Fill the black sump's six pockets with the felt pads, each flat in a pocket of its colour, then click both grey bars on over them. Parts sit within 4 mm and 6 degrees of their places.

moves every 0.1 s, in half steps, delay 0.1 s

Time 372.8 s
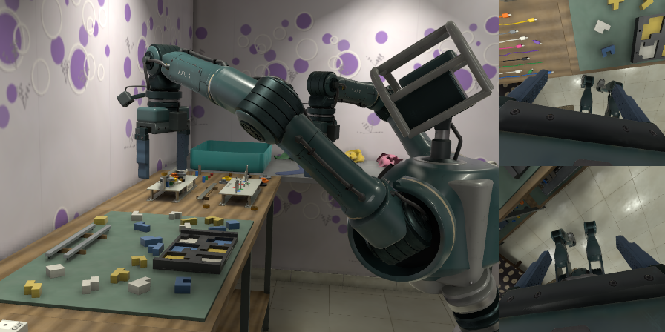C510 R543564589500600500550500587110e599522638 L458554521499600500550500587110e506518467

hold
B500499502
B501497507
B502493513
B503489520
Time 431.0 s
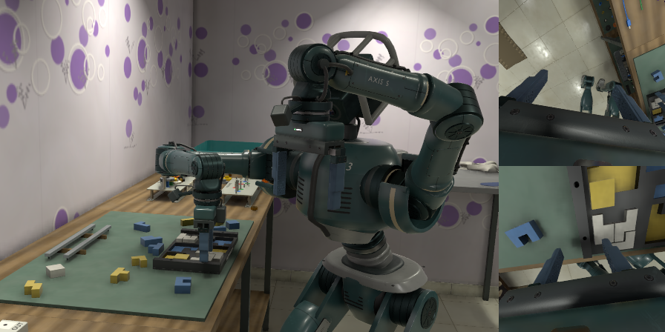C510 R473615568500600501506499600066e446567634 L523554471500600499435500576110e590518498

R458508413498488501500
R467512431498490501500
R475512450497490500500
R486510473
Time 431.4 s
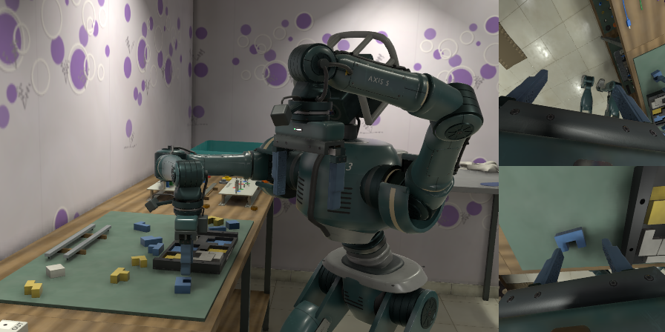C510 R465617551500600501497499600066e448568622 L523554471500600499435500576110e590518498

R494504489
hold
hold
R501520502501500502500
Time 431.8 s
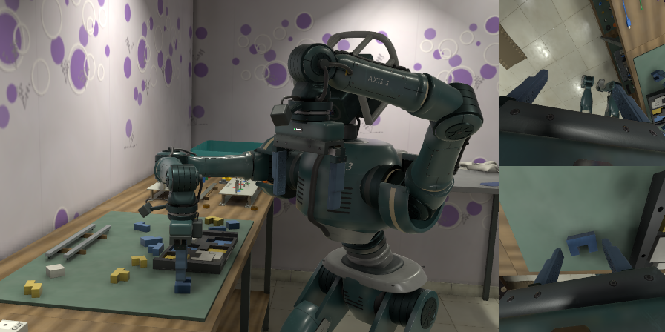C510 R464617548500600500495500600066e448569621 L523554471500600499435500576110e590518498

R501536502
R501532502
R500514500500500500472
R500506500
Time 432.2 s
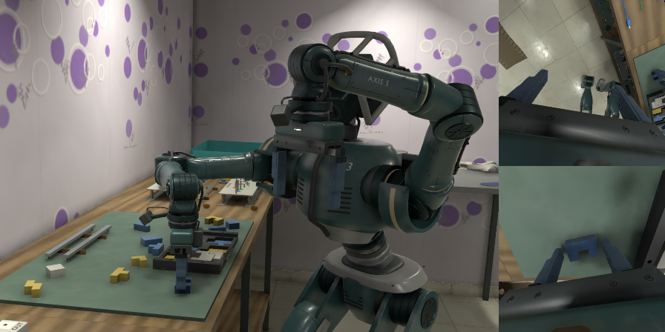C510 R464623549500600501495499600066e448571621 L523554471500600499435500576110e590518498

hold
hold
hold
hold
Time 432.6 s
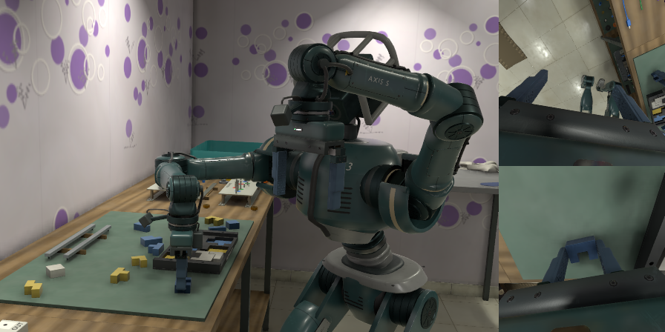C510 R464623549500600501495499600043e448571621 L523554471500600499435500576110e590518498

R500496500
R500472500
R500448503500502500496
R498456523500518497500
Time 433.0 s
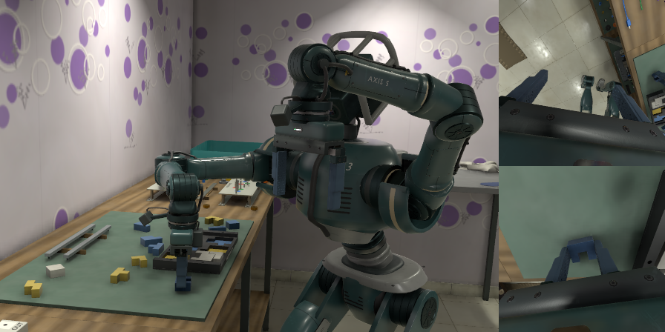C510 R464619549500600501495499600042e448569621 L523554471500600500435500576110e590518498

R496478549500540497500
R493490580499558496500
R491490603499570493500e486496609
R490492611499576493500e493498622
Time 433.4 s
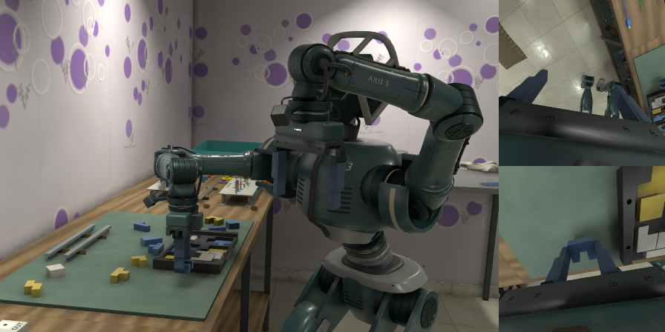C510 R463614562502600500528499596041e445568638 L523554471500600500435500576110e590518498

R490494611498576494500e504500626
R490498611498576494500e516502628
R490498611496576495500e530498633
R490496611496576495500
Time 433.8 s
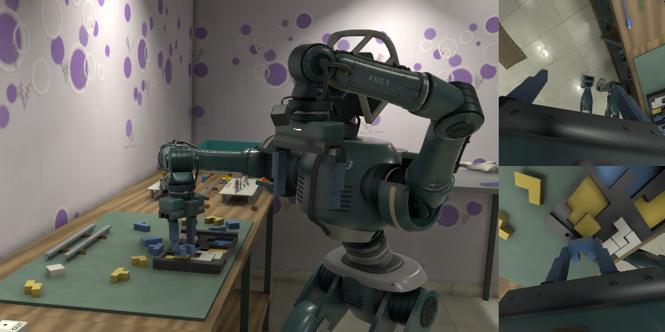C510 R461613586505600495576499565041e449567666 L523554471500600500435500576110e590518498

R490496608496576495500
R490498598495576497500
R489502588494574499500
R491504569497562500500
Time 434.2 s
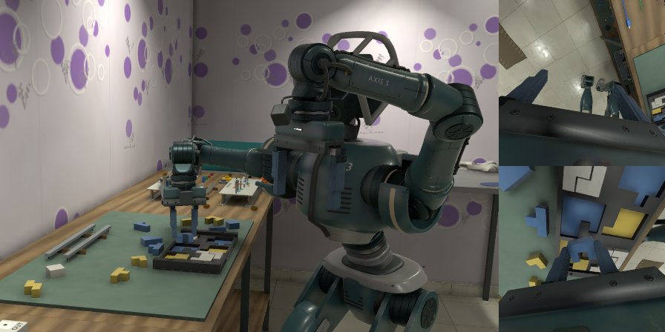C510 R459612609503599488599499513041e463568692 L523554471500600500435500576110e590518498

R493506549497546500500
R497510525497524500500
R499512508500508500500
R500508500
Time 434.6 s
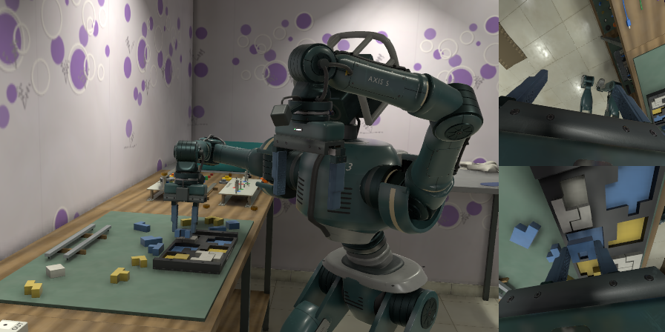C510 R458614618499599486599499484041e469568699 L523554471500600500435500576110e590518498

R499504498
hold
R500500500
hold
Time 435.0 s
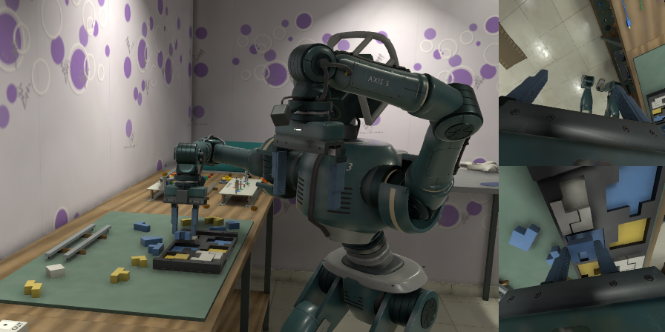C510 R457615618499599486599499484041e469568699 L523554471500600499435500576110e590518498

R500504500
R499508498
R499510498
R499510498
R499510498498500501500
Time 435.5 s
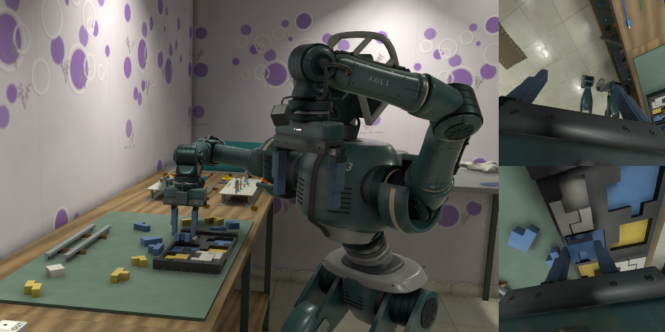C510 R457617617499599486599499484041e469569699 L523554471500600499435500576110e590518498

R499510498
R500508500
R500506500
R500506503
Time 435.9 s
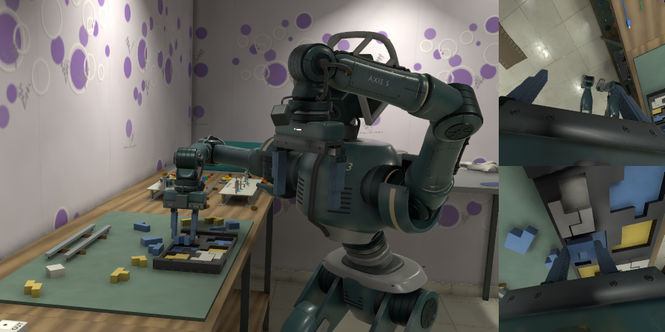C510 R457619617498599486599500484041e469569699 L523554471500600499435500576110e590518498

R501506504
hold
R500504500
R500504500
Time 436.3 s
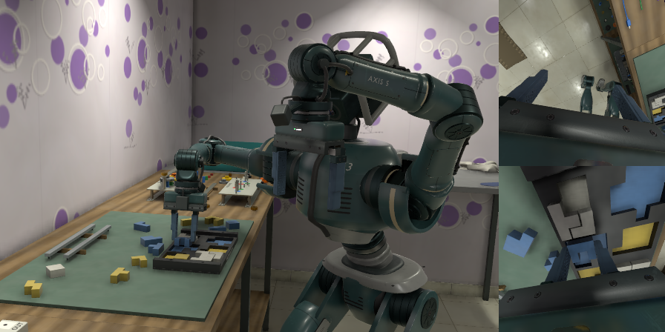C510 R457619618498599486599500484041e470569700 L523554471500600499435500576110e590518498

R500504500502500499500
R500504500509500498500
R499506498517500496500
R499506498520500496500
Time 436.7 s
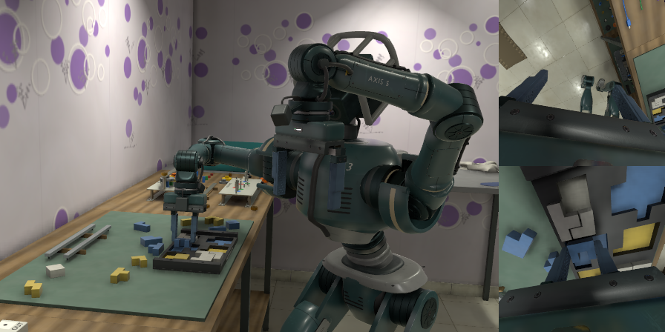C510 R457620618499600490599499484041e466569696 L523554471500600499435500576110e590518498

R500504497517500499500
R502502499510500500500
hold
hold
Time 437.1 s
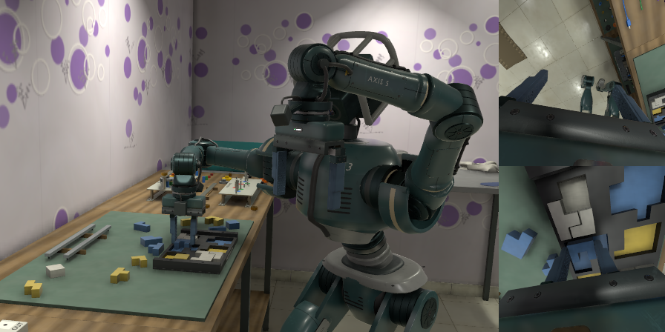C510 R457621617501600501599500484041e462570692 L523554471500600499435500576110e590518498

R500500500500500500516 L523498507500514500500
R499498498 L551498515500532500500
R500482500 L581508527501546502500
R500466500500496500500 L599520533503554500500
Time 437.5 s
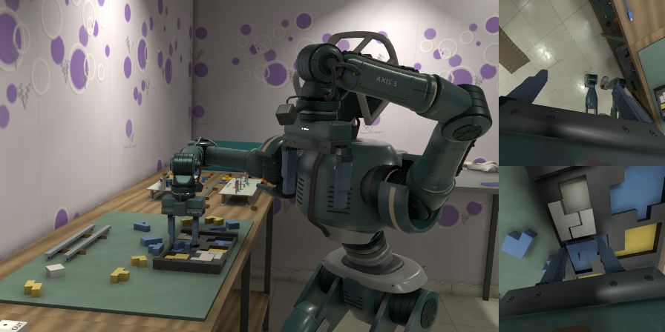C510 R457621617501600501599499484057e462569692 L530554473499600499448500585110e602520496

R500458497500480500500 L607530534502558499500
R501454494500460500500 L606540533502558499500
R502438490500440500500 L602548534502560499500
R503422487500428500500 L599552533502560499500e587596486
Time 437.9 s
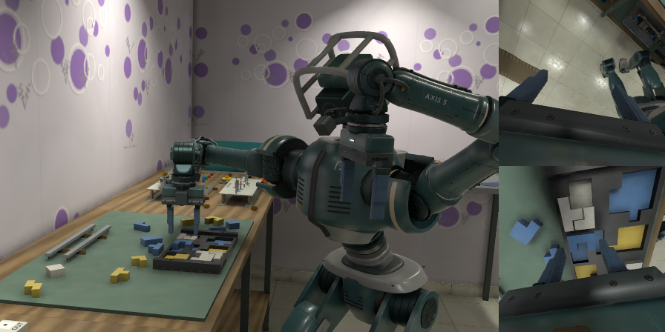C510 R457611616501600501600499506057e461568689 L553561480499600500488500599110e625534493

R503414485500422500500 L589554528502560499500
R503414482500422500500e478472464 L577552522502556499500
R504416479500422500500 L559542519502548499500e550560511
R504418476500422500500 L541532513502536499500e537536514
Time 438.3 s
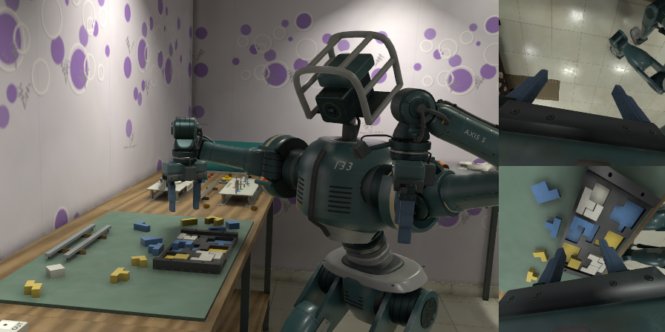C510 R458592613501600500580499560057e456562682 L571572485499600500531501595110e639552493

R506426472500422500500 L521518506502518499500e518516509
R508438468500424500500e486458457 L507506502502506499500
R508462468502436499500e495452468 L500500500
R507484474500452500500e499464480
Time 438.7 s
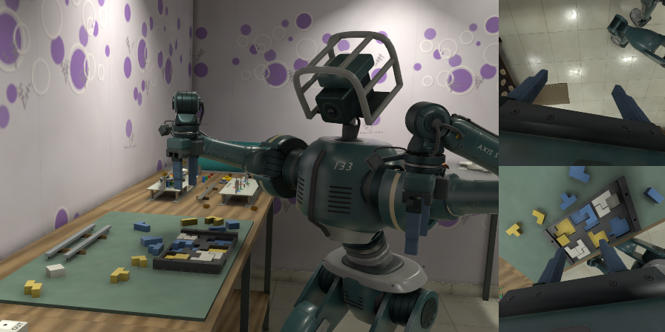C510 R459577606501600500535499594057e453554672 L575576487500600500543500590110e642555494

R505498483500474500500e500482490
hold
hold
hold
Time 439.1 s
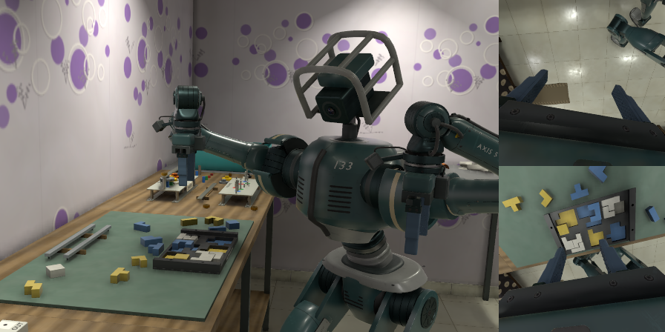C510 R460576603501600501519499598057e452552671 L575576487500600500543500590110e642554494

B500500499
B500501495
B499503490
B499504484
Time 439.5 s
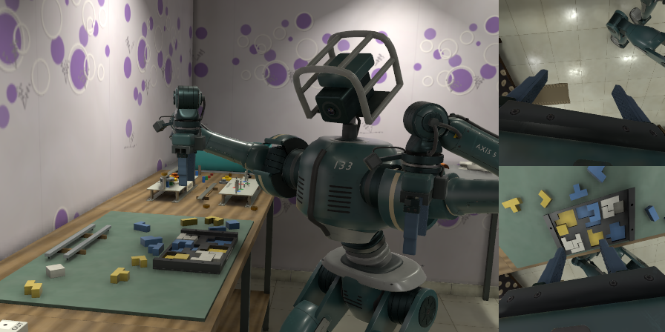C510 R461576605501600501521499598057e454552673 L573576486500600500544500590110e640554492

B499505479
B499506474
B499507469
B499509464
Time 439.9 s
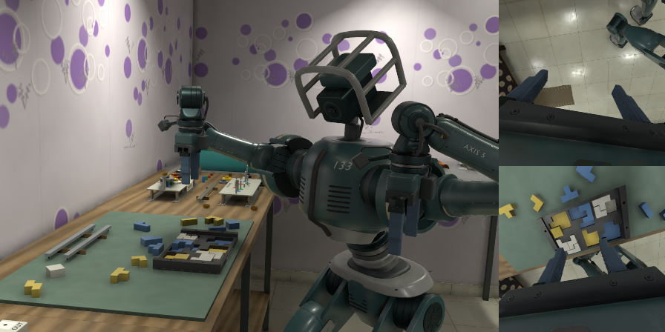C510 R463576611501600501528499596057e461552680 L566576485500600500551500586110e633554486

B498510459
B498511454
B498512449
B498513445
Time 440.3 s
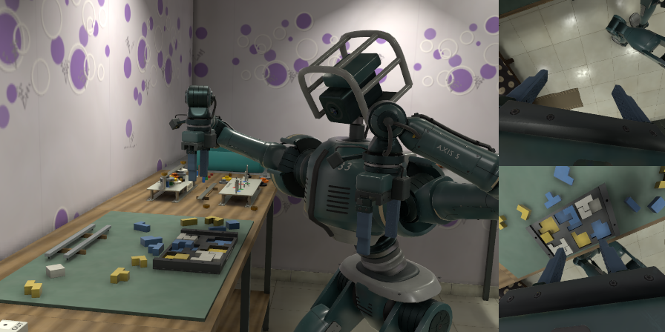C510 R468576623501600500541499591057e476552691 L553575483500600500562500578110e619554475

B498514442
B498515438
B498516434
B498516430
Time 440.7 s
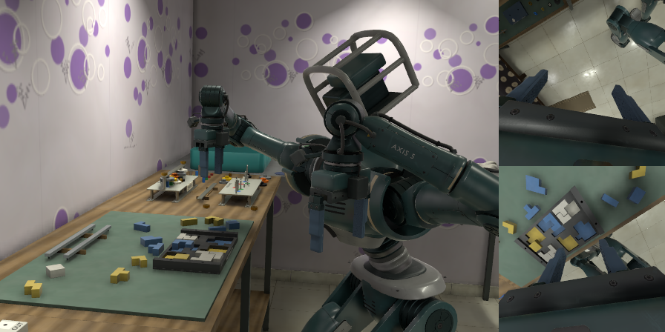C510 R477576637501600500557499582057e498552702 L535576484500600500576500565110e598554463

B498517428
B498518425
B498518423
B498519420
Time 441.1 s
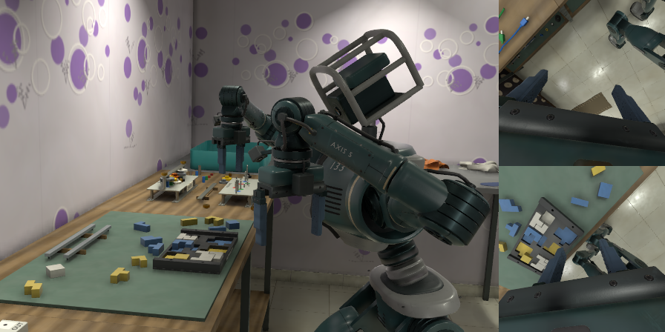C510 R492576652501600500574499567057e527552711 L513576490500600500589500546110e570554455

B497519418
B497520417
B497520416
B498520415
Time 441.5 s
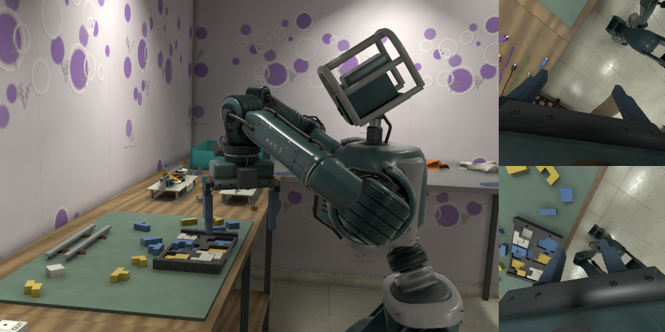C510 R512576664501600500589499546057e560552712 L491576501500600500597500523110e538554454

B498520414
B498521414
B497521414
B497520415
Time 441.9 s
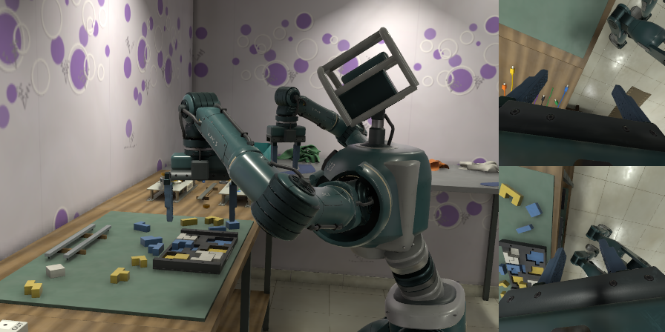C510 R535576671501600499598499521057e594552705 L473576519501600500600499497110e506554461

B498520416
B498520417
B498519418
B497519421
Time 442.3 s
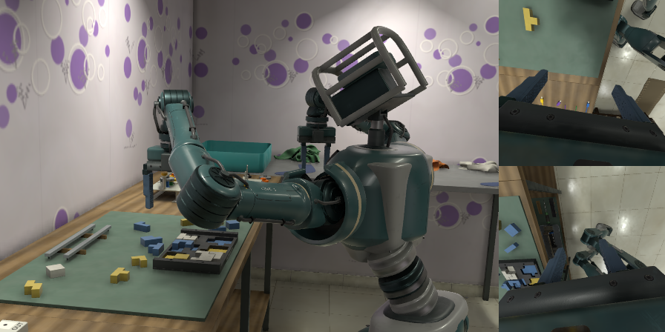C510 R558576671501600499600499496057e624552689 L460576540501600500596499472110e477554476

B497518423
B498518425
B498517427
B498517431
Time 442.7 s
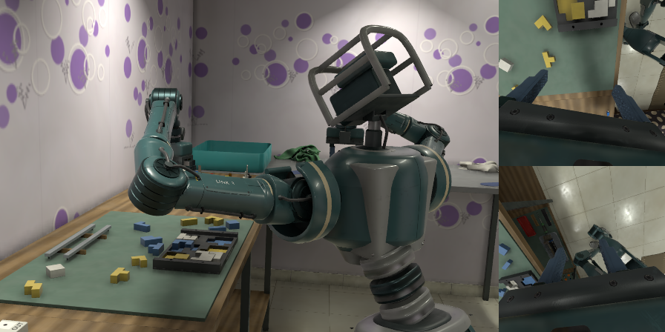C510 R578576667501600499596499473057e647552669 L453576562500600500587499450110e455554495

B498516434
B498515438
B498513441
B498512446
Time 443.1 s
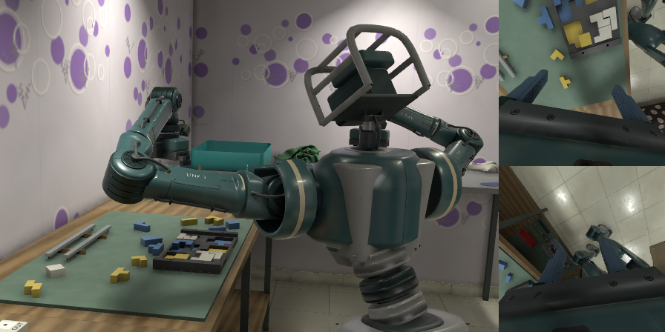C510 R594576659500600499589499455057e662552649 L451576580500600500576500435110e440554514

B498512450
B498511454
B498510459
B499509464
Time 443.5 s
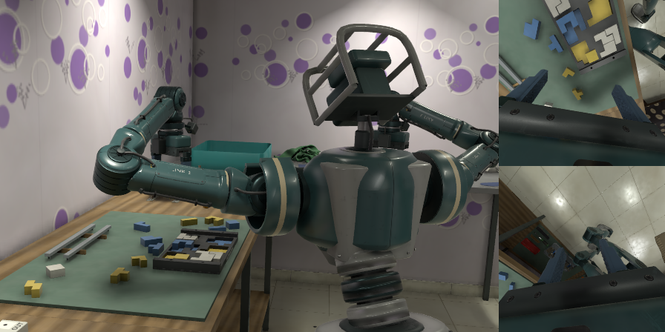C510 R605576652500600499582499443057e670552632 L452576594500600500566500425110e432554530

B499507469
B499506474
B499505479
B499504484
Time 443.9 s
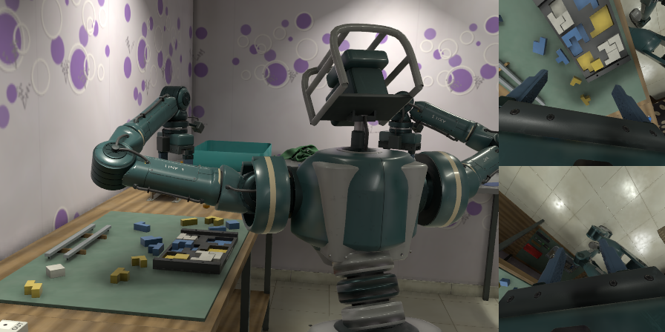C510 R611576647500600499577499436057e674552622 L453575602500600500559500419110e428554540

B499502490
B500501495
hold
hold
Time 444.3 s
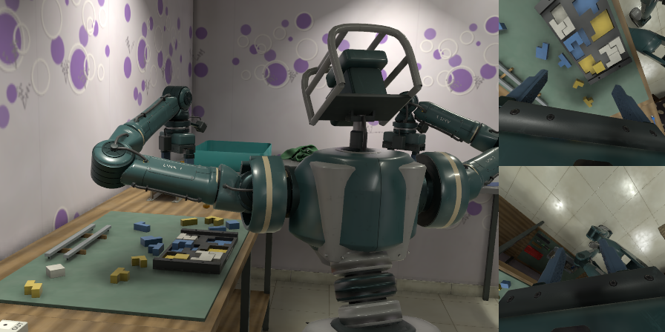C510 R612576646500600499576499435057e675552619 L454576604500600500558500418110e427554543

hold
hold
hold
L507498528500496500460
L514498558500492500460e507456541
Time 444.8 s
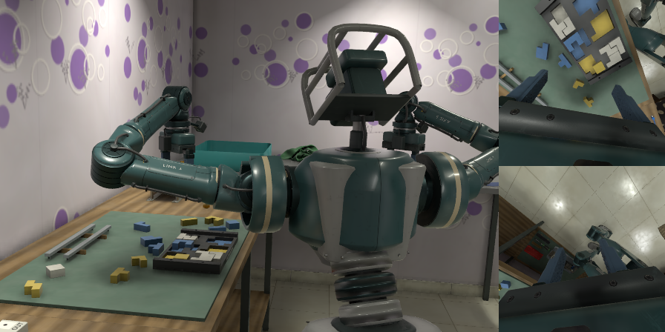C510 R612576646500600499576499435057e675552619 L454575606500600500558500419107e428552544

L523506592500490500460e513444567
L528520614500488500468
L530532623501486502500
L530542623503486500500
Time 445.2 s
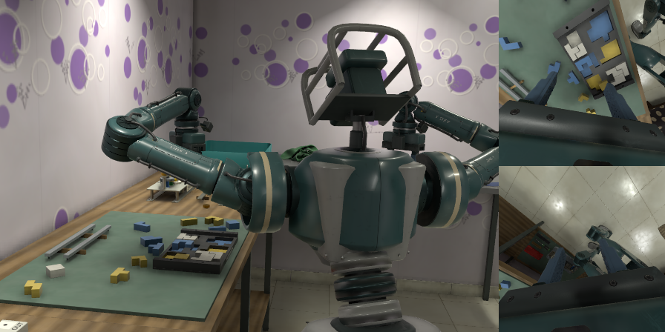C510 R612576646500600499576499435057e675552619 L460579629500600499565499424071e432539562

L528550621503486500500e541468598
L527556619503486500500e542488603
L526562615503486500500e540512604
L526568612503486500500e545522600
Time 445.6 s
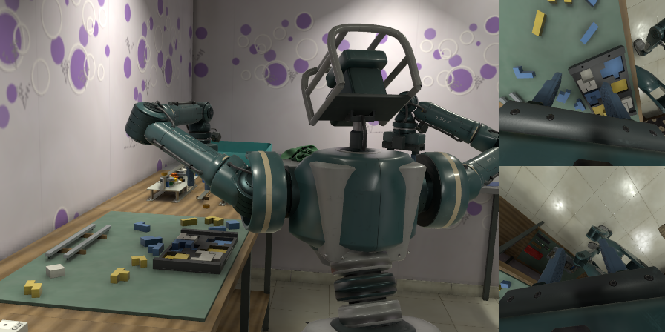C510 R612576646500600499576499435057e675552619 L467591655501600499572499431066e441537584

L525572611503486500500e554526598
L524574606504486502500e559532592
L521572593504486502500
L517568581503486500500
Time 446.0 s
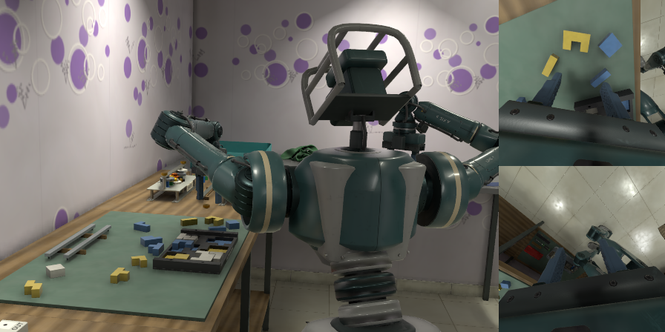C510 R612576646500600499576499435057e675552619 L473607677500600500579500439066e454544605

L512554562503490500500
L510540544501492502500
L503518523
hold
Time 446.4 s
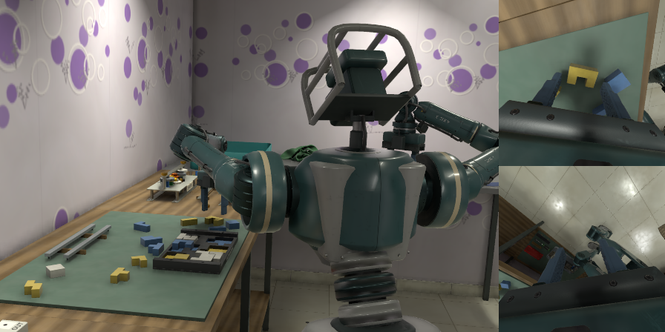C510 R612576646500600499576499435057e675552619 L475616687500600500583500444066e462551614

L498498501
hold
L500504500
L502520499
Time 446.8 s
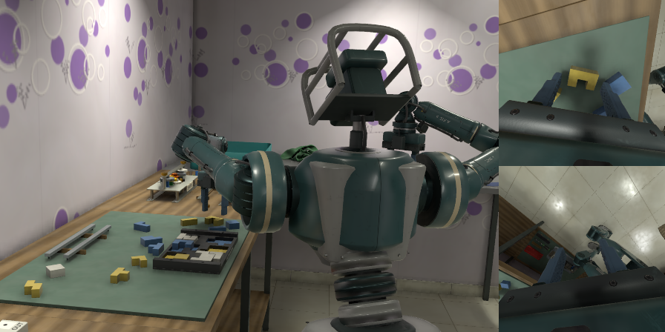C510 R612576646500600499576499435057e675552619 L475616687500600501583500444066e462551614

L502534496
L502528499
L500516500501500502472
hold
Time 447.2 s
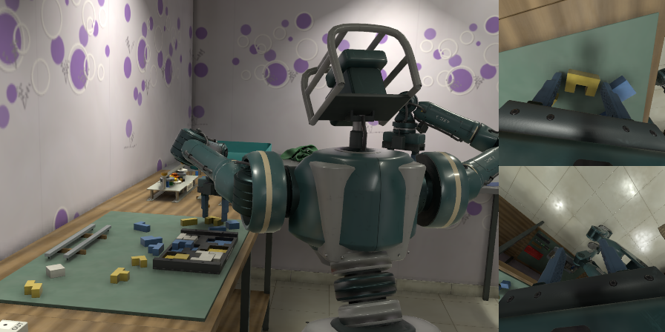C510 R612576646500600499576499435057e675552619 L475622687500600501583501444066e461554614

hold
hold
hold
hold
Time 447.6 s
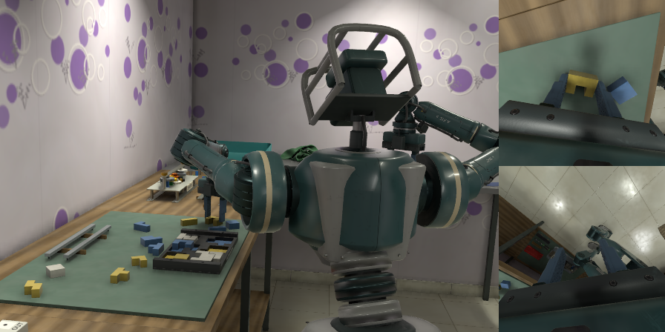C510 R612576646500600499576499435057e675552619 L475622687499600501583501444043e461554614

L500496500e503492500
L500472500e503482497
L499448496500498500500e498474491
L494458474499494498496e479470474
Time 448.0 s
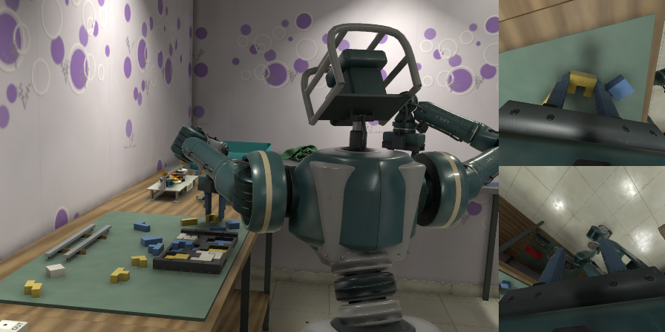C510 R612576646500600499576499435057e675552619 L475616686500600501583501444042e461550613

L487480446499492498500
L479492414500488500500
L475492389500484500500
L473492378499484498500e415496399
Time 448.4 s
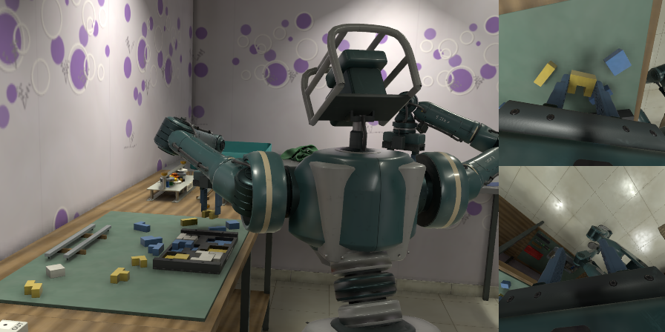C510 R612576646500600499576499435057e675552619 L471613669499600502588502452041e448544598

L473494375499484498500e425506394
L473496375497484500500e435518393
L473498375497484500500e441534388
L473498378497482500500
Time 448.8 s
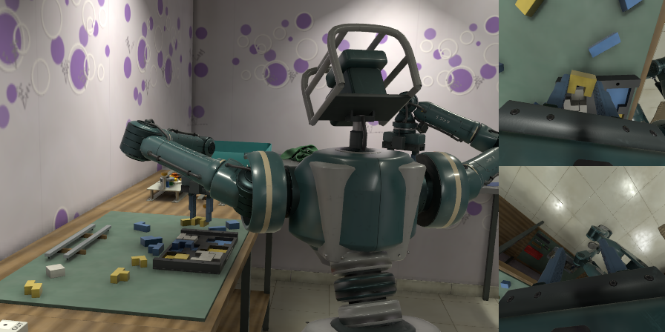C510 R612576646500600499576499435057e675552619 L465612642500600502593501463041e432548574

L470498377497482500500
L470498377497484500500
L473500378497484500500
L475502386498484501500
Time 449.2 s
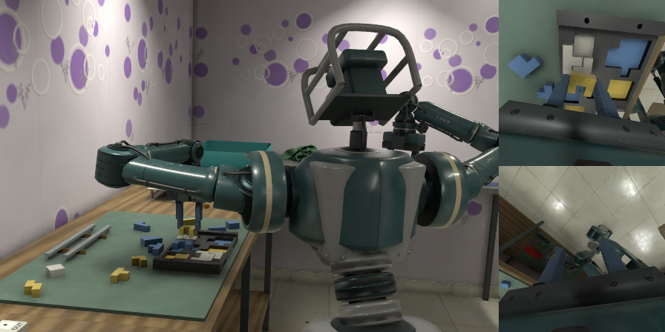C510 R612576646500600499576499435057e675552619 L459611616500600502597501475041e426562548

L476502401498484501500
L481504423497486500500
L486506444497490500500
L490510469
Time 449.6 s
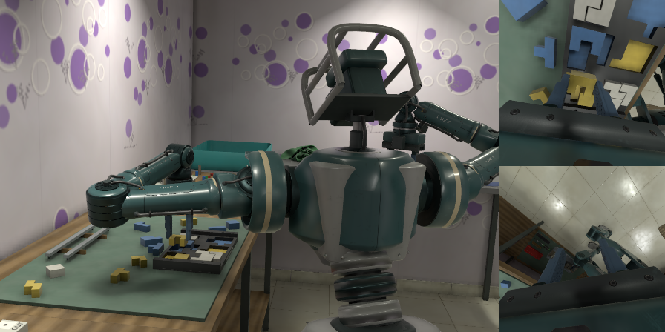C510 R612576646500600499576499435057e675552619 L455612599499600502599501485041e428576530

L496512488
L499508498
hold
hold
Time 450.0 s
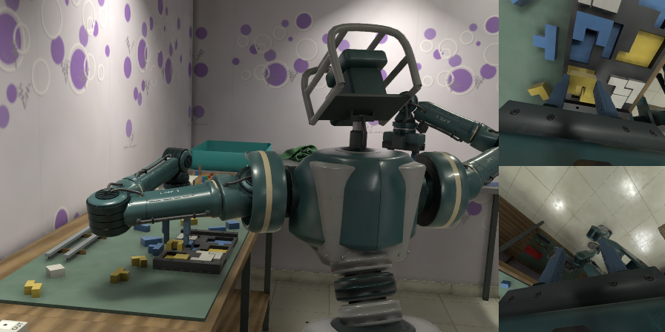C510 R612576646500600499576499435057e675552619 L454614597499600501599501486041e429577528

hold
L500502503500498500500
L498506504498498501500
L497508503
L498510501
L500510497
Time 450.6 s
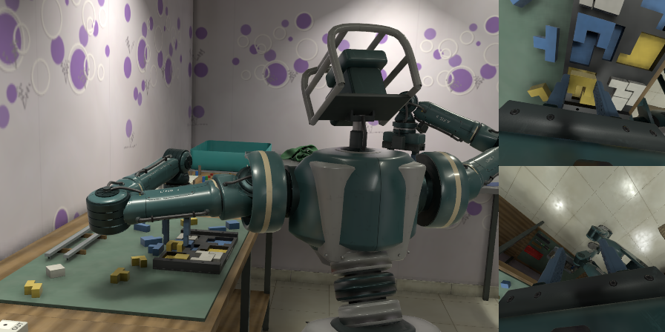C510 R612576646500600499576499435057e675552619 L454615598499600501599502486041e429576529

L499510496
L500508497
L500508500
L500508500
